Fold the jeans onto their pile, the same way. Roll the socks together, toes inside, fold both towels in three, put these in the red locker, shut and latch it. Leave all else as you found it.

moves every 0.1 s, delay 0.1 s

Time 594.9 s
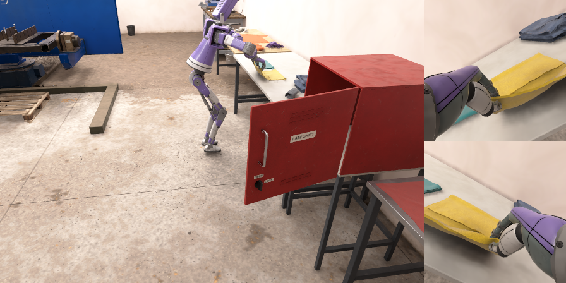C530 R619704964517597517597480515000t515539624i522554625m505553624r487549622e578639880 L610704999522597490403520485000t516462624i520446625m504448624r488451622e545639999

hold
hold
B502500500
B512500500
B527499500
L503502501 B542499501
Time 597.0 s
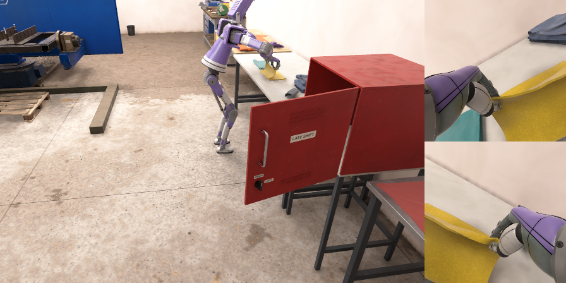C530 R654704969517597517597480516000t515539624i522554625m505553624r487549622e614639885 L644704999522597490403520485000t515462623i520446625m504448624r488452622e579639999

hold
hold
R503501500499500503500 L503501500500500503500
R507503500499500506500 L507503501499500506500
R510504501499500509500 L511504501498500509500
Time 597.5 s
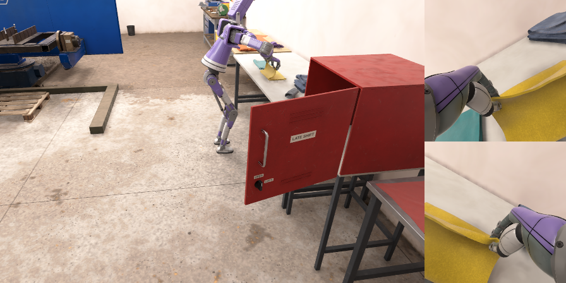C530 R655705969513598516597484516000t515539624i522554625m505553624r487549622e614638886 L646705999518598489403516485000t515462623i520446625m504448624r488452622e580639999

R512504501498500511500 L512505501498500511500
R512504501498500512500 L512504501498500512500
R512505500498500512500 L512505501498500512500
R511506501498500512500 L512506501498500512500
R511506501498500512500 L511507501499500512500t502480492
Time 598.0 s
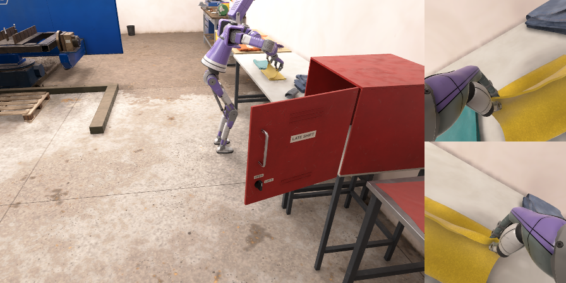C530 R661708970492599513599506516000t515539624i522554625m505552624r487549622e619634891 L651708999496599485401494484000t515462624i520446625m504448624r488452622e587635999

R510507501498500512500e510492514 L511506501498500512500
R510507501498500512500 L510507501498500512500e514494489
R510508501498500512500 L509508501498500512500e514496488
R510508501498500512500 L509508501498500512500e514498487
R509509500498500512500 L509509501498500512500
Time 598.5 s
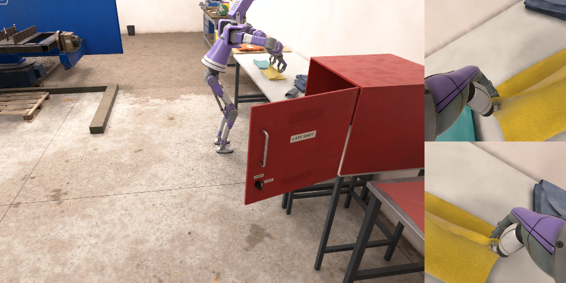C530 R665712970470595509595529515000t515539624i522554625m505552624r487549622e624632899 L655712999474595482405472485000t515463624i520447625m504448624r488452622e594633999

R508509501498500512500 L509510501499500512500
R508510501498500512500 L508511501499500512500
R508511501498500511500 L507511502498500512500
R507512501497500512500 L507511502498500512500
R507512501498500512500 L507511501498500512500
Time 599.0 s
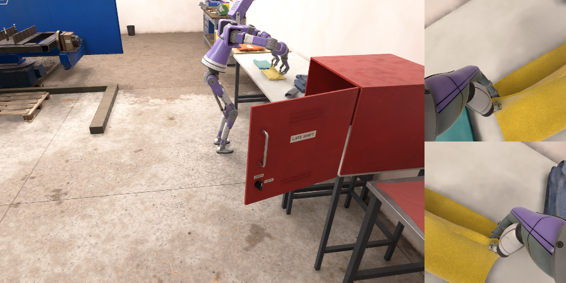C530 R668717970449586506586550514000t515539624i522553625m505552624r487549622e628636909 L659717999454586479414451487000t515463624i520447625m504448624r488452622e601637999

R505510501499500509500 L505509500499500510500
R503507500499500506500 L503508500499500507500
R502503500499500503500
hold
hold
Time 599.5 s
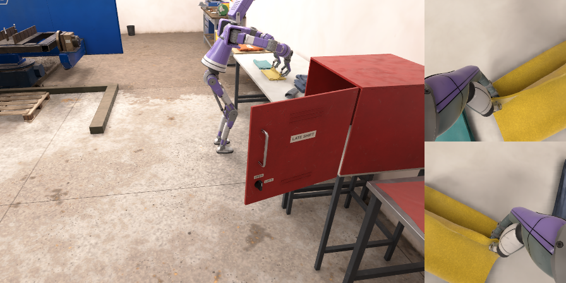C530 R669720971440580505580559513000t515539624i522553625m505552624r487549622e629640915 L660720999445580477420441488000t515463624i520447625m504448624r488452622e604640999

R500500500
hold
R501500500 L501500500500500501500
R505501501499501502500 L506501501500500503500
R509501502499501504500 L510502502500500504500
R508501501500500502500t502515495i498492497m500499500r500502500 L509501501500500502500t502484495i501508497m500502499r499498500
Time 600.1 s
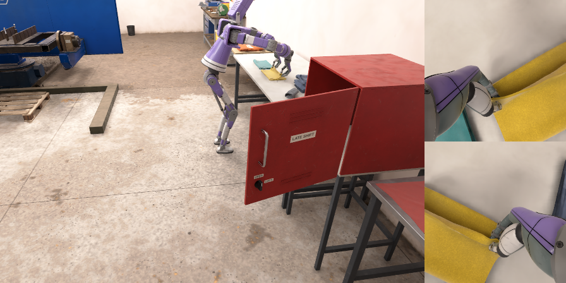C530 R671721971438579504578561512000t515539624i522553625m505552624r487549622e629641918 L662721999442578477422439488000t515463624i520447625m504448624r488452622e606641999

R505499501500500499500t501505498i498499499m499503501r500507500 L505499500500500499500t501494498i501500499m500497500r499493500
R503498500500500498500t500496500i499506500m499508501r501509500 L502498500500500497500t500502500i501494500m500492501r500488500
R503498500501500497500t501497500i500504500m500506501r500507500 L502498501m500495501r500492500
R503499501501500497500t501492501i500508500m500508501r500508500 L503499501501500498500t499508501i500492501m500492501r500492500
R504498501500500497500t500495501i500504501m500504501r500505500 L504499500501500497500t500505501i500496501m500496501r500496500
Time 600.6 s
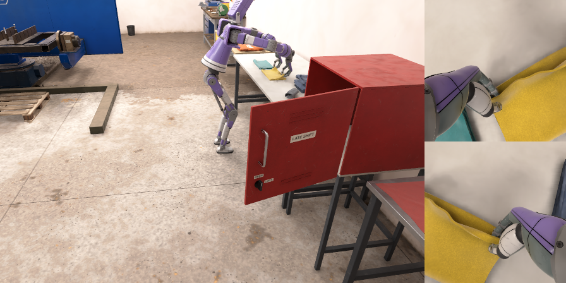C530 R673720971441580505580558513011t515534624i521560625m504560625r487559621e630641918 L664720999445580477420441487011t515466624i521440625m504440625r487440622e606641999

R507498501500500496500t500496500i500504500m500503500r500505500 L508498501501500495500t500504500i500497500m500496500r500496500
R511498501501500494500t500498500m500502500r500503500 L512497502501500494500t500502500i500498500
R514497502501500493500i500501500 L514497502501500493500r500498500
R515497502501500493500t500498500i500501500r500501500 L515497502501500493500t500502500i500498500m500498500r500498500e502495499
R514497503501500493500t500499500m500501500r500501500e501496502 L514497502501500493500m500499500
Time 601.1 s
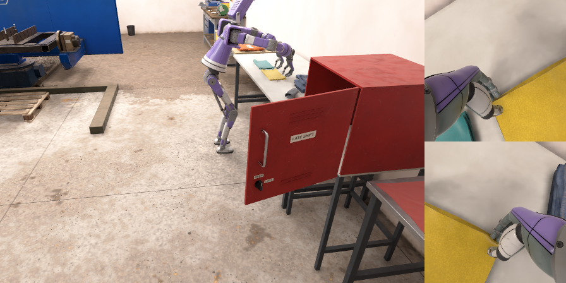C530 R680719972450586506586549513019t515530624i521564625m504564625r487565621e630640919 L670719999454586479414450486019t515470624i521436625m504436625r487435622e607640999

R513496502501500493500t500498500i500502500m500502500r500502500e501494500 L513496502501500493500t500502500i500498500m500498500r500498500
R508487501502500491500t500498500i500502500m500502500r500502500 L507488502501499491500t500502500m500498500
R500481500502500489500t500497500i500503500m500502500r500503500 L500481501502499488500t500503500i500498500m500497500r500498500
R496475499502500487500m500502500 L496475499502500487500i500498500r500498500
R494476499502500488500t500498500i500502500m500502500r500502500 L494476499502500488500t500502500i500498500m500498500r500498500
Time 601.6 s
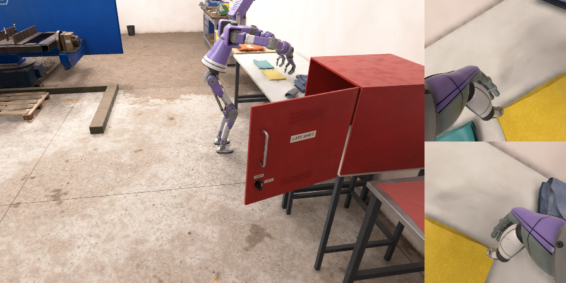C530 R683712973466594508593533514026t515526624i521567625m504567625r487568622e629634912 L674712999470594482407467485026t515474624i521433625m504433625r487433622e604634999

R495476499502500488500t500497500i500503500m500503500r500502500 L495476499502500488500t500503500i500497500m500497500r500497500
R494478499502500488500r500502500 L494478499502500488500
R485485499502500489500t500496500i500504500m500504500r500504500e491489479 L485485497502500489500t500504500i500496500m500497500r500496500e486489517
R474493498502500489500i500502500m500502500r500503500e490494478 L476493494502500489500i500498500r500498500e483494518
R469498498502500489500t500496500i500504500m500504500r500504500e489500478 L471498493501501489500t500504500i500496500m500496500r500496500e482500518
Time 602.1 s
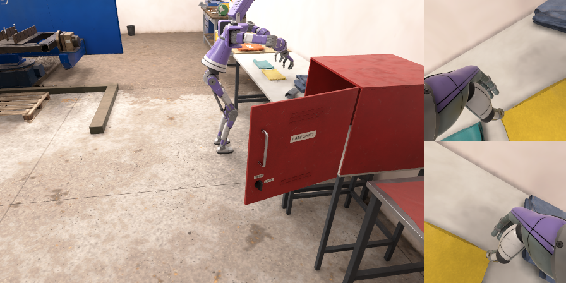C530 R677702972488599512598510515035t515522624i521572625m504572625r487572622e624627900 L668702999492599485402490484035t514478624i521429625m504429625r487428622e596628999

R469499498502500490500i500502500m500502500r500502500 L470499493501501490500t501502500i500498500m500498500r500498500
R470498498502500490500t500496500i500504500m500505500r500504500 L471498493502500490500t501504500i500495500m500496500r500495500
R471498498502500490500t500498500i500502500m500502500r500502500 L471498493502500490500t500502500i500498500m500498500r500498500
R470499498502500489500t500495500i500505500m500505500r500505500 L470499492502500489500t500505500i500495500m500495500r500495500
R470498498501500489500t500498500i500502500m500502500r500502500e491510489 L471498493501500489500t500502500i500498500m500498500r500498500e487510509
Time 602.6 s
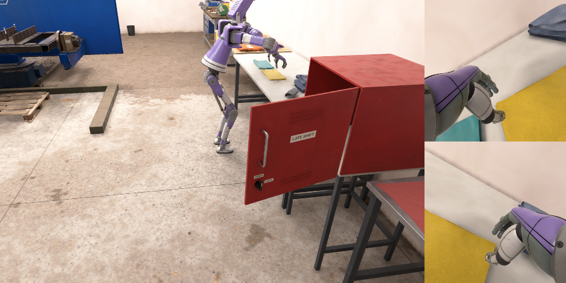C530 R662701971508598515598490515044t515517624i521577625m504577626r487577622e618632890 L653701999512599489402510484044t515482624i521423625m504423625r487423622e587632999

R469499498501500489500t500495500i500505500m500505500r500505500e492510491 L470499493501500489500t500505500i500495500m500495500r500495500e488510507
R472499498502500490500e493511493 L472499493502500490500t500504500
R482500499501500494500 L482499495501500494500
R494500499500500498500
hold
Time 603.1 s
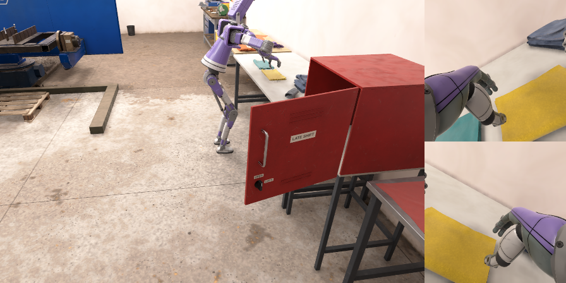C530 R651700971522596517596475514054t514513624i521581625m504582626r487582622e615636887 L643700999526596490404524484054t515487624i521419625m504419625r487418622e583637999

hold
R494514501t501499500i500501500m500501500r500501500 L496513498t500501500i500499500m500499500r500499500
R489526502500499501500t501498500i500502500m500502500r500502500 L491526497t500502500i500498500m500498500r500498500
R487531502 L489532496t500502500
R487531502t500498500i500502500m500502500r500502500e500518507 L489531495t500502500i500498500m500498500r500498500e502517494
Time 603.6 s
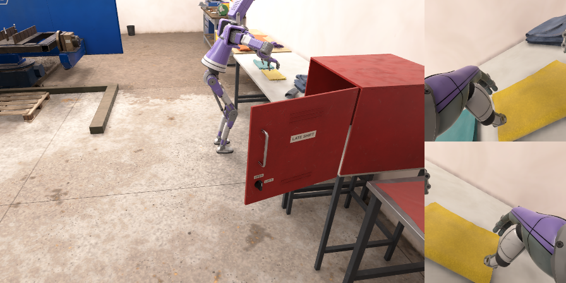C530 R648709971521596517596477515057t515511624i521583625m504583625r487584622e615642888 L640709999525596490404524484057t515489624i521417625m504417625r487416622e583643999

R486531502500500501500t500498500e501518509 L489531496t500502500e502515494
R487530502t500499500m501500500e500518508 L490530497500501501500t500501500
R492525501500500501500 L494525498
R498519500t500501500i500499500r500499500 L498519499500500501500t500499500i500501500r500501500
R501516500500500501500m500499500 L501516500m500501500
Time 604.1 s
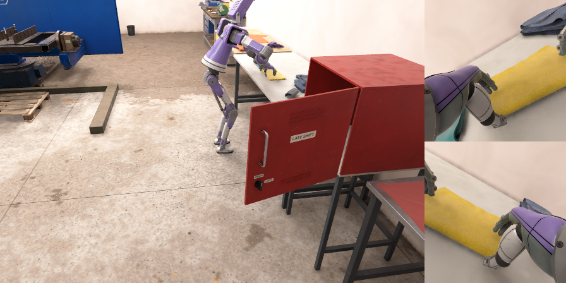C530 R643723972520597517596478515059t515510624i521584625m505584625r487585622e615650891 L636723999524597490404522485059t515490624i521416625m504416625r487415622e584650999

R501514500t500503500i500497500m499497500r500497500 L501514500500500501500t500497500i500503500m500503500r500503500
R502509500t500504500m499499500r500497500 L502508500500500500500t500496500m500501500
R502503501500500499500t500510499i500495500m500497499r500494500 L502503500500500499500t501490500i499505500m500503500r500504500
R502501500500500498500t500503500i500497500m500496500r500497500 L502501501500500498500t500497500i500503500m500504500
R503501500500500497500t500505500i500496500m500497500r500494500 L502501501500500497500t500495500i500504500m500503500r500506500
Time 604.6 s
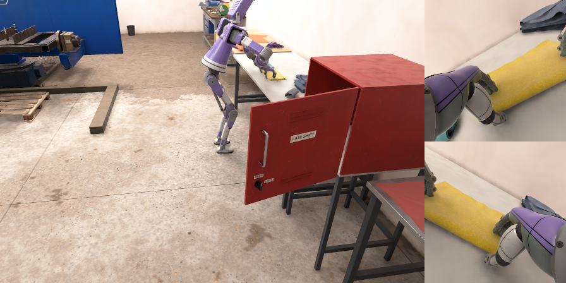C530 R644727972520596517596477515047t515517624i521579625m504580625r487579622e615653892 L637727999525596490404523485048t515483624i521421625m504420625r487420622e584652999

R503500500500500497500t501510499i500493500m500495500r500494500 L502500501500500497500t500489498i500508499m500505499r500507500
R502501500501500496500t501512498i500492499m500495499 L502500500501500497500t501480496i500512498m500507498
R502501500501500496500t501517496i499489498m500493498r500495500 L503500500501500496500t501481496i500512498m500508499r500505500
R502500500501500496500t501516496i499489498m500492499r500495500e501501502 L502501500501500496500t501486496i500509498m500508499r500506500
R502500501501500496500t500513497i500491498m500493499r500495500 L502500501500500496500t500498500i500504500m500505500r500507500
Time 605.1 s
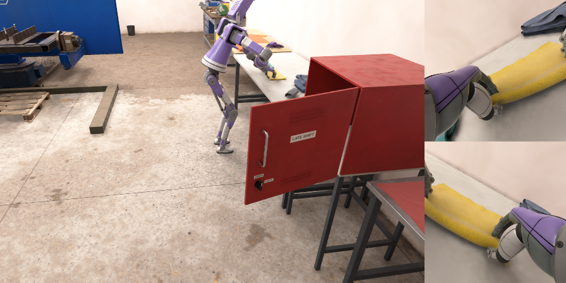C530 R645727972526595519594471515019t517535621i520566624m504571624r487571622e614654893 L638727999531595491406529486014t517462620i521436623m504430624r487429622e583654999

R502500501500500496500i500493499m500494500r500495500 L502500501500500496500t499507503i500499502m500502501r500506500
R502501500500500496500t500504500m500495500r500495500 L502500500501500495500t499508503r500505500
R502500500501500495500i500495499m500496500r500495500 L502501500501500495500t499504502i500500501m500502501r500504500e501503497
R502500500501500494500i500495499m500496500r500495500 L502501500501500494500r500503500
R501501501501500494500i500494499 L502500500501500494500t500498500i500503500m500503500r500503500
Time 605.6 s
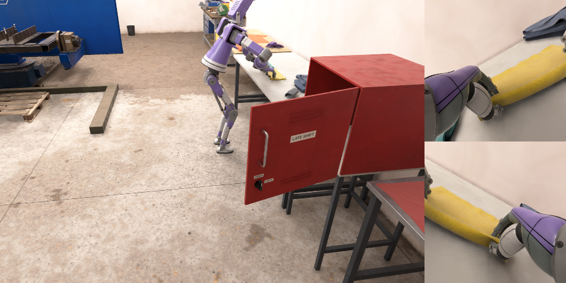C530 R646727972535592519591462515009t517540621i521563624m504564624r487563622e614656893 L640727999539592492409538486019t515469623i521435625m504433625r487437622e583656999

R501501500501500493500m500497500r500497500 L502501500501500493500t500496499i500503499m500503499r500503500
R502501500501500492500t500505499i500493499r500497500 L502501500501500492500t500495499i500503499
R502501500502500492500t500509498i500491498m500496499 L501501500501500491500t500495499i500503499m500502500
R501501500502500492500t500508498r500498500 L501501501501500492500t500496499
R500501500501500494500t500506499i499492498r500498500 L501500501501500495500i500502500m500502500r500502500
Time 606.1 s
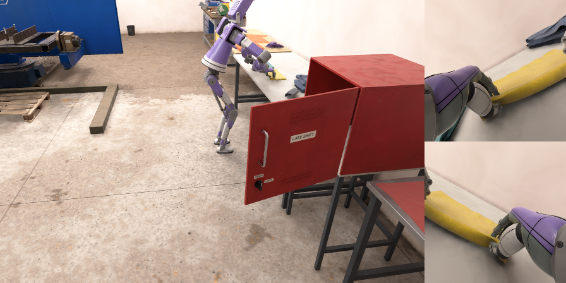C530 R647727973547586522585450514006t517541621i521562625m504562624r487560622e612660894 L641727999552585494415551487011t516464623i521439624m504437625r487439622e581660999

Rt499502500i499494499m500498500r500497500 L500500500
Rt499499501i499495499 Lt500499500
Rt499501500i500494498 Lt500498500i500502500
Rt500509497i500490497m500495499r500498499 Lt500496500m500501500r501502499
Rt501515494i500488496m501494498 Lt500495499i500503499m500502500
Ri499488496 Li500504499r500502500
Rt501515494i499488496r500498500 Lt500495499m500503500r500502500
Rm500495498 Lr500502500
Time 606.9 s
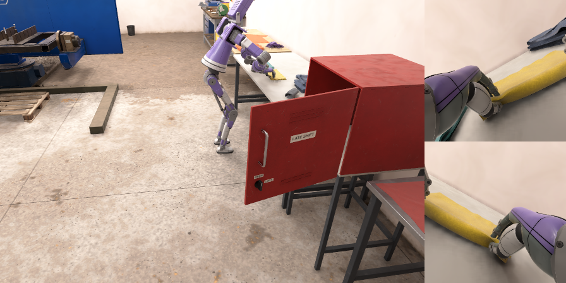C530 R648727973549584522584448514005t516540622i521560625m504559625r487556622e612661895 L641727999553585494416552487008t516463623i521441625m504440625r487443622e581661999

Li499504499r500502500
Lt500494498i499505499m500502499r500502500
Lr500502499
L500500500500500499500m500502499r500502499
R501497500500500499500 L501496500500500498500e503499499
R502492500501500497500 L501492500500499496500e503498500
R502487500501500494500 L502487500501499494500
R502484500501501493500e501497500 L502485499501500493500
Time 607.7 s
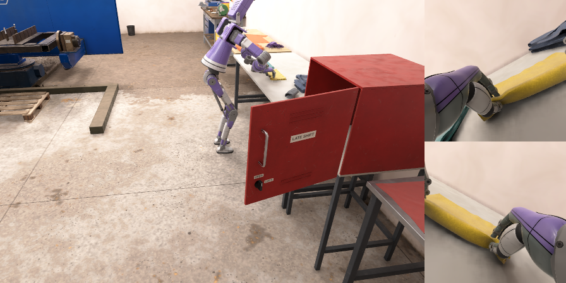C530 R648725973551583523583445513005t516540622i521560625m504560625r487555622e612661894 L641725999557582495418556487007t516463623i521441625m504441625r487445621e582660999

R502484500501501493500i499487496e502497501 L502484500501500493500
R503483501502500492500 L502483501501500493500
R503484500502500492500m500494498 L502483500501500492500
R503484500501500492500 L502483500501500492500
R503484501501500492500t502515494r500499500 L502484501501500492500
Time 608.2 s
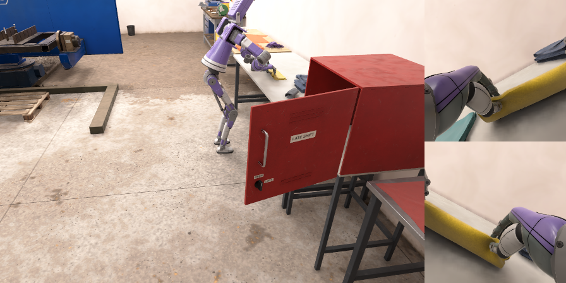C530 R650716973562574524574434511005t515540622i521560626m504559625r487555622e612660893 L643715999567574496426567488007t516463623i521441625m504441625r487445621e581660999

R503484501501500492500 L502485501501500492500
R502487500501500494500e502497500 L501488500501500494500e502498499
R501490500501500496500 L501491499501500496500
R501495500 L501495500
R501499500500500499500 L500498500500500499500
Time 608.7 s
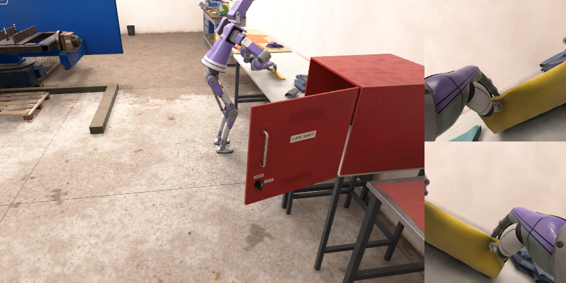C530 R651708973570567525567426510005t515540622i521560626m504559625r487554622e612659893 L644709999575566498434574490007t516462623i521441625m504441625r487445621e581659999

hold
L500500500
hold
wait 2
R500495500500500499500 L500495500500500499500
R501490500501500498500 L501490500500500498500
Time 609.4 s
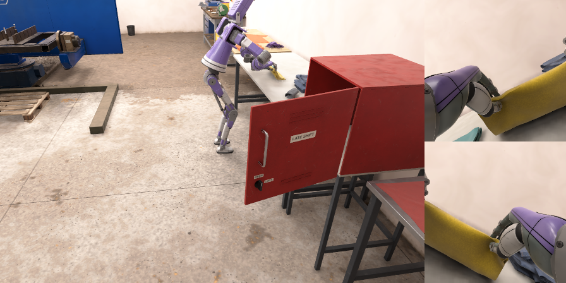C530 R651708973571566525566426511004t515540622i521560626m504559625r487554622e612659893 L644708999575566498434575489007t516462623i521441625m504441625r487445621e581659999

R502484500501500497500 L502485500501500497500
R503482501501500496500 L502482501501500496500
R503481501500500495500e503493499 L502481501501500496500e502493503
R503481500500500496500e503492499 L503481501501500496500e503492502
R503480500501500496500e502492498 L503480500500500496500
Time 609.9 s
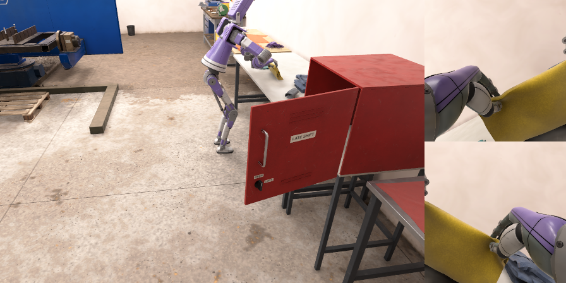C530 R653698974575561526561421510004t516540622i521560626m504559625r487554622e613656892 L645698999579561499439579491007t516462623i521441625m504440625r487445621e581656999

R503481500501500496500 L502481500500500496500
R502484501501500496500 L502484500501500497500
R502489501 L502489500501500498500
R501494500 L501494500500500498500
R500498500500500499500i499486495
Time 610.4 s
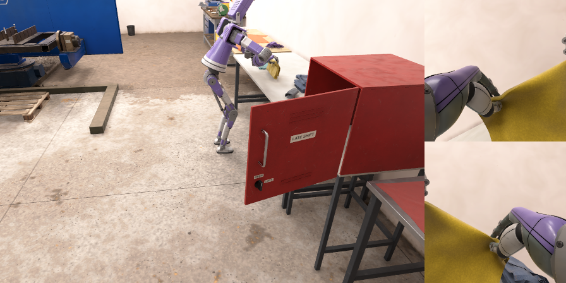C530 R654691974578557526557418509004t515541622i521561626m504559625r487554622e613653891 L646691999582557499443582491007t516462623i521441625m504440625r487445621e581654999

hold
R500500500
hold
hold
hold
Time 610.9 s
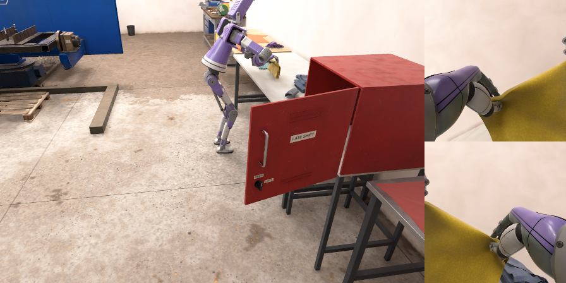C530 R654691974578556526556418509004t515540622i520560626m504559625r487554622e613654891 L646691999583556499444582491007t516462623i521441625m504440625r487445621e581654999

hold
hold
hold
hold
hold
